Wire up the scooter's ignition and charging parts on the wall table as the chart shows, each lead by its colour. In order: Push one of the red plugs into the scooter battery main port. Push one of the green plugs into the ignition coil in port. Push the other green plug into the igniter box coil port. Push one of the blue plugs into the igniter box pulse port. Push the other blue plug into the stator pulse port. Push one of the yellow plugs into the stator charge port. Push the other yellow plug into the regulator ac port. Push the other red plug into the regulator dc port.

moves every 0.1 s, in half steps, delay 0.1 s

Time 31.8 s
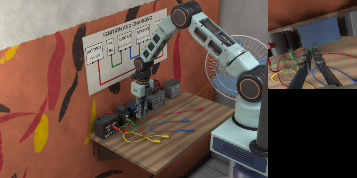C527 R493738638492599507569500572010e539603590

R471498528
hold
hold
R477498523
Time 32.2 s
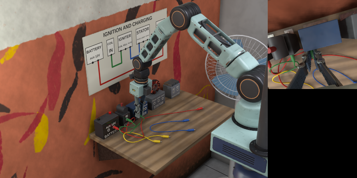C527 R492738639492599507569500572010e539605591

R476498525
R474498528
R474498528
R475496526
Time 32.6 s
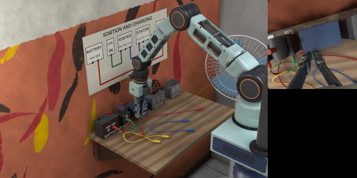C527 R491738639492599507569500572010e539605591

R476496525
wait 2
R488496513
R498496503508500506510
R500496503505500504508
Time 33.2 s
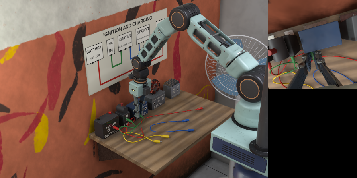C527 R491738640492599507569500572010e539605591

hold
hold
R501500498
R501500498497500498500
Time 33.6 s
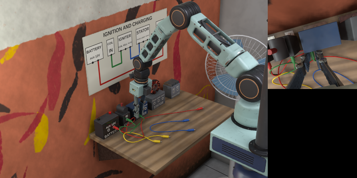C527 R491738640490599509569500572018e539604590

R502500497492500491500
R504498495488500486500
R505498494486500485482
R504500495490500490500
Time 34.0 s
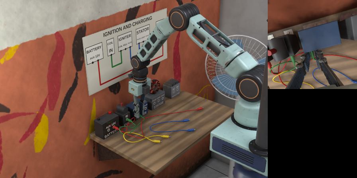C527 R492738639496600504569500572018e538606591

hold
hold
hold
hold
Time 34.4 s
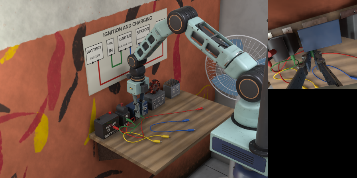C527 R492737639500600500569500572010e537608592

R494500508
R486500515
R477500523
R473502529
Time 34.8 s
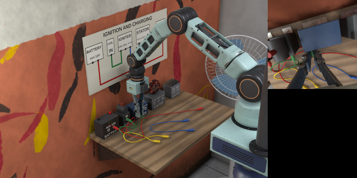C527 R492737639502600498569500572010e536610592

R471502531
hold
R476498525
hold
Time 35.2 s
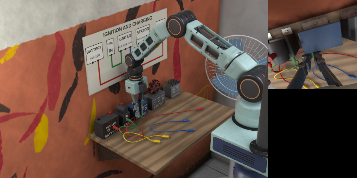C527 R491738640504600496569500572010e536613593

R477498523
R488498513
R499498504507500508510
R500498503506500505507
hold
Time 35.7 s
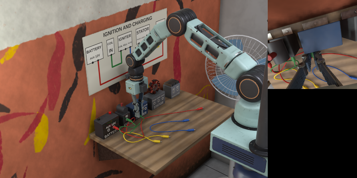C527 R491738640502600498569500572012e536610593

hold
hold
R502500497502500504500
R505500494507500508500
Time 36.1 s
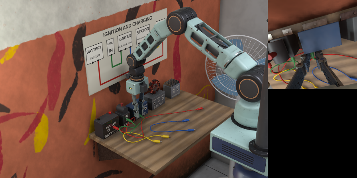C527 R491738640501600500569499572017e536609592

R508502493510500510500
R508502493510500510483
R505502496505500506500
R501500498
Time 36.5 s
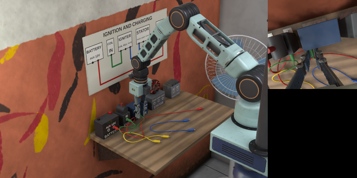C527 R493738639494600506569500572015e539604590

hold
hold
hold
R499500502498500499500
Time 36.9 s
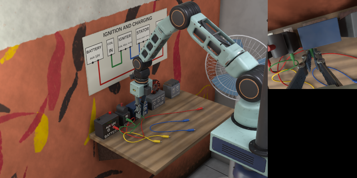C527 R493738638493600506569500572010e539604590

R496498505495500496500
R495496506493500492500
R495496506493500490500
R494496508493502492500
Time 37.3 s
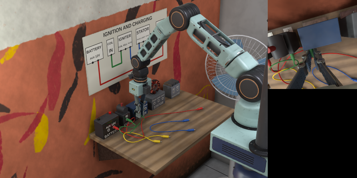C527 R493738638497600502569500573010e538606591

R491496508495502496500
R486498515
R481498518
R477498523
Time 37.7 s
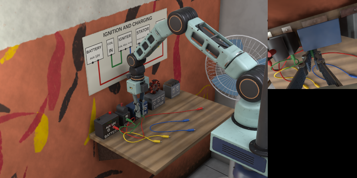C527 R492737639502600497569501572010e537610593

R476500525
R477498523
hold
hold
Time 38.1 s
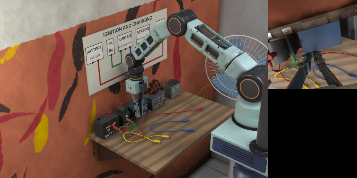C527 R492737639503600496569501572010e536612593

R490498510
R498498503506500505517
R502496501
R503496500
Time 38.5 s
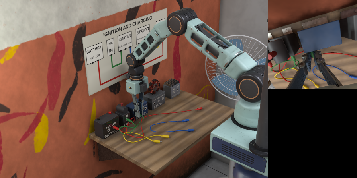C527 R492737639502600498569500572010e537610593

R504496495
R504490495
R508476489
R515466484
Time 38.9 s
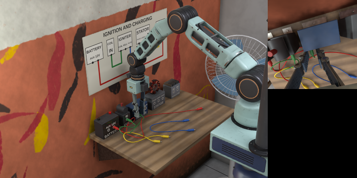C527 R492736639501600499569500572027e537608592

R522462481500508500500
R530466480500522500500
R545478477498544499500
R559490475498568499500
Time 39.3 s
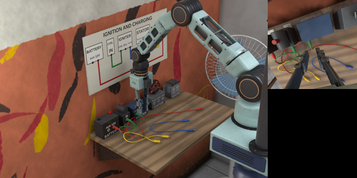C527 R497728635501600499575500567027e541599588

R576496472500590500500
R588498466500602500500
R595500464500608500500
R596502463498610499500
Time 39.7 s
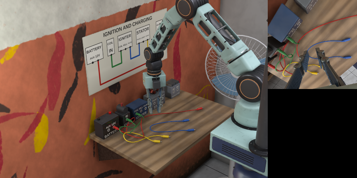C527 R513727628500600499600500509027e544590581

R596504463500610497500
R595508464500610497500
R592514465498608499500
R587518468498602499500
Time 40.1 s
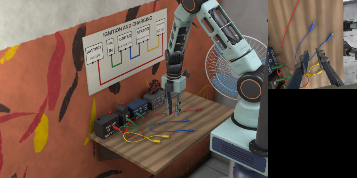C527 R534728620500600500573500432027e548583575

R573520473500588497500
R553516480500566497500
R532510487498540499500
R516506495500520500500
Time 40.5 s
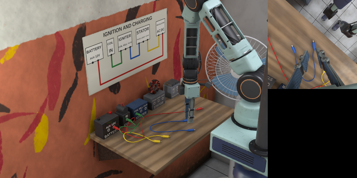C527 R550731614500600500515499401027e550582576

hold
hold
R498500499498500499500
R500500500
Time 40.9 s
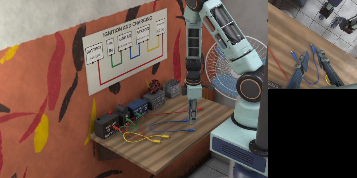C527 R552732613500600500506500400027e550582576

hold
hold
R498504499
R496510499
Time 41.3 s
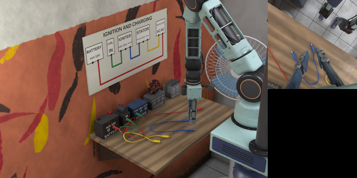C527 R552732613501600499506499400027e550583576

R493524500
R491538498500502500500
R493546500
R496544499
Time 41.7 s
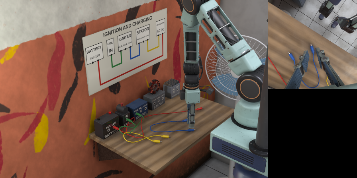C527 R551739613501600499505499400027e548586580

R497530500
R500516500502500501473
R500506500
R500502500
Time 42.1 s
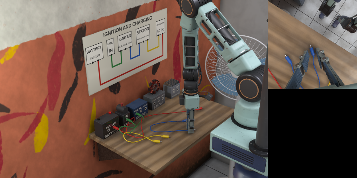C527 R550744613500600499505499400022e548591586

hold
hold
hold
R500496500
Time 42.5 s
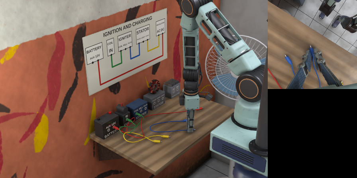C527 R550745613500600499505499400010e548591586

R500486500
R500468500500498500500
R496454502500494500500
R490450507500478500500
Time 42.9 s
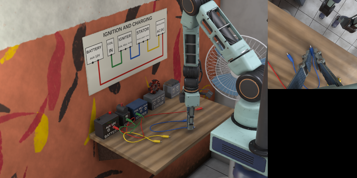C527 R550740613500600499506499400010e548588583

R482456514498460499500
R469470524498438499500
R460488530501418498500
R452498537502404501500
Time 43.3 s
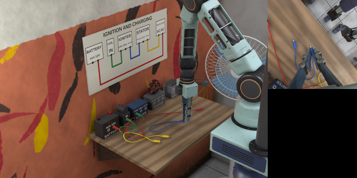C527 R545731617501600499542499409010e549584576

R447500540502400501500
R447500540500400500500
R445500539500400500500
R447504540500400503500
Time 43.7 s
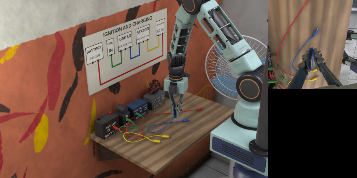C527 R534732626501600500593499463010e549586581

R447508540500400503500
R448514539500400500500
R452518537500406500500
R460520530502420501500
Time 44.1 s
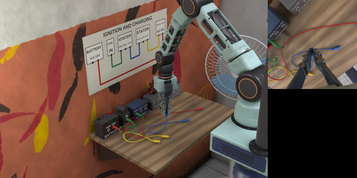C527 R522734634501600499592499538010e549592589

R471516521502438501500
R483510512502462501500
R492504507500482500500
R499502502
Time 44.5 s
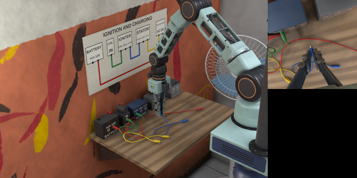C527 R517737639501600500570500571010e550598595

R498502499500498500500
R498500499
hold
hold
hold
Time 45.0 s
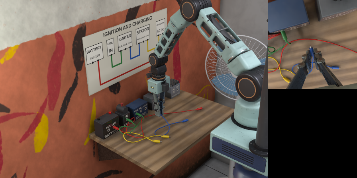C527 R516737639501600500569500572010e550598595

R498500503
R491500508
R480500520
R470500530
R463500535
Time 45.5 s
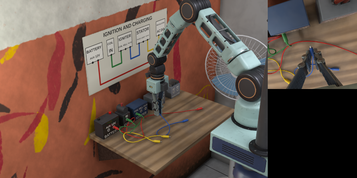C527 R514737641501600500569500572010e549600596

R462502537
R466500532
R472500527
R480500520
